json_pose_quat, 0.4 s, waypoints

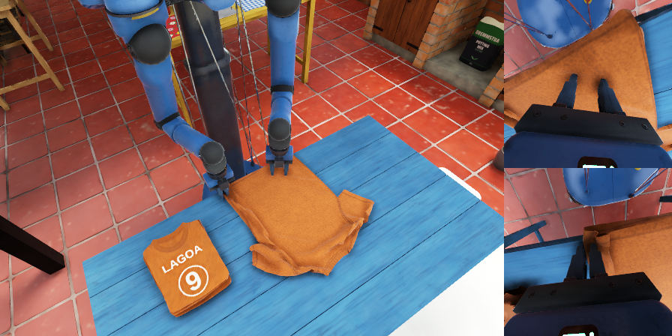R 278 -181 795, 0 0 -100, 0 100 0, 12. L 310 47 795, 0 0 -100, 57 82 0, 40. Base. Camera 863 -331 1676, -56 27 -79, 51 86 -7
{"right": {"position": [0.278, -0.181, 0.795], "rotation": [0.001, 0.002, 1.000, 0.002], "gripper": 0.012}, "left": {"position": [0.310, 0.047, 0.795], "rotation": [0.000, -0.298, -0.955, 0.001], "gripper": 0.040}, "base": [0.000, 0.000, 0.000]}

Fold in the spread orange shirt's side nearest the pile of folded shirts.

{"right": {"position": [0.278, -0.175, 0.793], "rotation": [0.000, 0.002, 1.000, 0.001], "gripper": 0.005}, "left": {"position": [0.310, 0.047, 0.794], "rotation": [0.001, -0.298, -0.954, 0.002]}}
